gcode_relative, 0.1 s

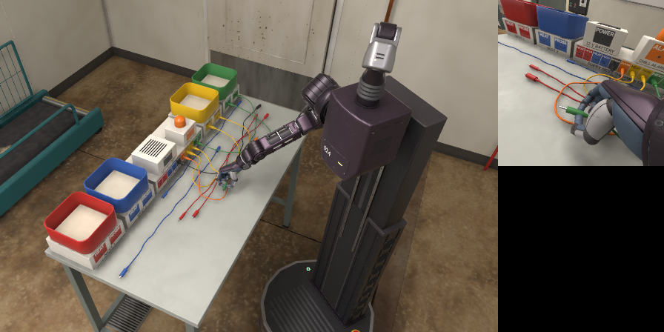R 291 -368 25, 35 31 -88, 65 -76 -1, 1, tips 15 27 90, 16 44 92, 5 37 56, -8 34 51, -18 34 46. Base. Camera 791 651 1262, -36 -61 -70, -88 48 4

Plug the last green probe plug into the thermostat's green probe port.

G91 G1 X-4.6 Y-13.6 Z7.0 A0.4 B0.6 C-5.3 S0.0
M100 (ring) 0.1 0.0 -1.2
